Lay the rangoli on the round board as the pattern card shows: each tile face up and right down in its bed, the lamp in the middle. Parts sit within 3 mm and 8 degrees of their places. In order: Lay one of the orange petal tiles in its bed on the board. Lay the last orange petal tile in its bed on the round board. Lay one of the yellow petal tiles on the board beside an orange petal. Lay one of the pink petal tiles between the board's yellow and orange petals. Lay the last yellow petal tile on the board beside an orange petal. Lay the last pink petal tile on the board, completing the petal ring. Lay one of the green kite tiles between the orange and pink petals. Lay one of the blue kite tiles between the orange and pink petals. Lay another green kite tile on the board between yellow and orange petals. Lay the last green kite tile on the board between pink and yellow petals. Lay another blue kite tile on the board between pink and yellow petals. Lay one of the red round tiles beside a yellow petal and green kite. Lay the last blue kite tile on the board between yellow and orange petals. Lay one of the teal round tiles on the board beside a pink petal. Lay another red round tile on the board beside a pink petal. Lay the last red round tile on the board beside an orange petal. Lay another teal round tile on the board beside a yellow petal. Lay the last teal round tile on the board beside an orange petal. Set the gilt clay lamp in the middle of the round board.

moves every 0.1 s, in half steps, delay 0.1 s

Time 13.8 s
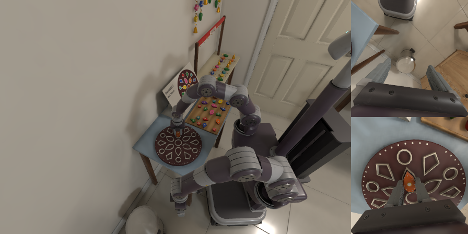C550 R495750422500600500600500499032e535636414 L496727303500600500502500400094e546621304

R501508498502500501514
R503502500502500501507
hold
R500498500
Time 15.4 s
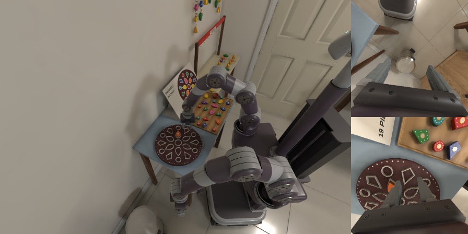C550 R514743431499600500600501498043e546626418 L496727303500600500502500400094e546621304

R621500549
R622500547
R623500546
R622504542503502497500
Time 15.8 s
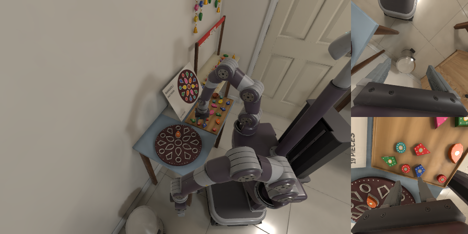C550 R539743442498600499600502497043e559621426 L496727303500600500502500400094e546622304

R624510539
R615516531
R599522525
R572520516
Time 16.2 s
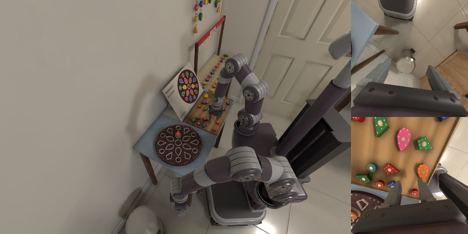C550 R566746450499600500600501496043e574621437 L496727303500600500502500400094e545622304

R546516510501502498500e527516515 Le500498500
R525508505e513508506
R510502501e502502504
Re497500503
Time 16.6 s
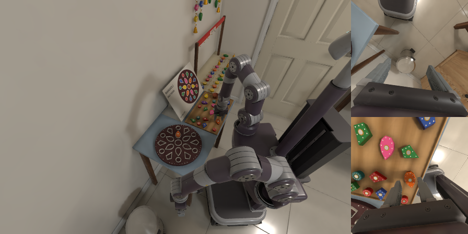C550 R572748451499600500600501495043e578623439 L496727303500600500502500400094e545621304

hold
hold
hold
R503510500
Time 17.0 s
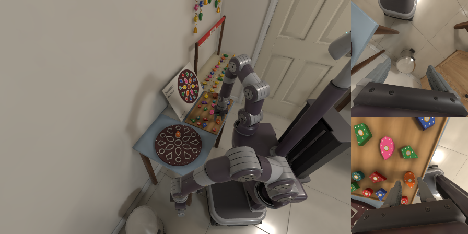C550 R572749451500600500600500495043e578623439 L496727303500600500502500400094e545621304

R503520500e496520507 Le500498500
R503524500500498500500e498526506 Le500496500
R503524500e496524507
R501518498500500500500e498518506 Le502500501
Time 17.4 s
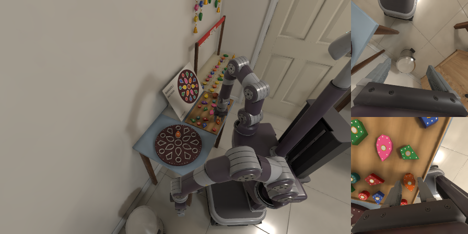C550 R572754451500600500600500496043e577628441 L496727303500600500502500400094e545621304

R501510498e501510498 Le500498500
hold
L501500498
hold
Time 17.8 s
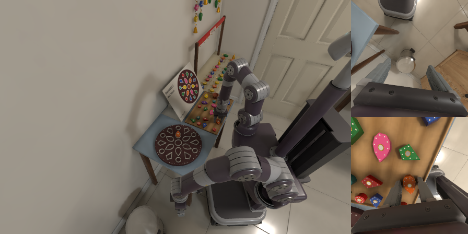C550 R572755451500600500600500496043e577629441 L496727303499600500502500400094e545621304

R501498498500500500460
R501498498500500500460
R501500498500500500468e502502494 Le500498500
hold
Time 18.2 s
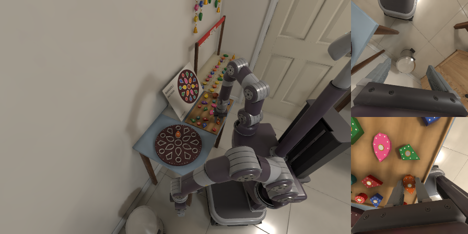C550 R572755451500600500600500496032e577629441 L496727303500600500502500400094e545621304

hold
hold
R503486500
R501470498
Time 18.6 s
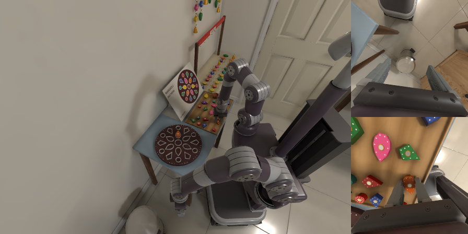C550 R572754451500600500600500496032e578628439 L496727303500600500502500400094e545621304

R494454495
R482448493
R458458485
R431474476
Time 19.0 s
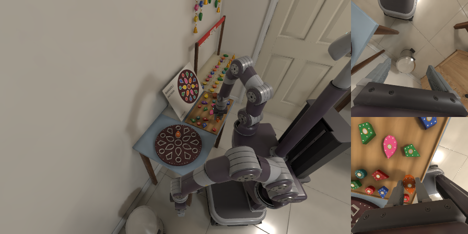C550 R569746450500600500600500496032e579622434 L496727303500600500502500400094e545621304

R410488464499498502500
R396494452
R393498441
R395498435
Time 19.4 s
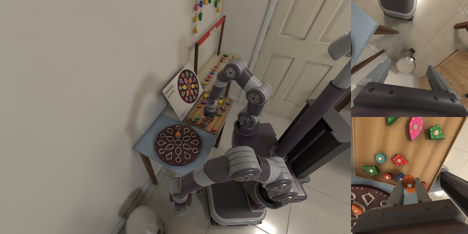C550 R547744441501600501600499497032e566621424 L496727303500600500502500400094e545621304

R399498431
R403498426497498503500
R406498422
R410498417
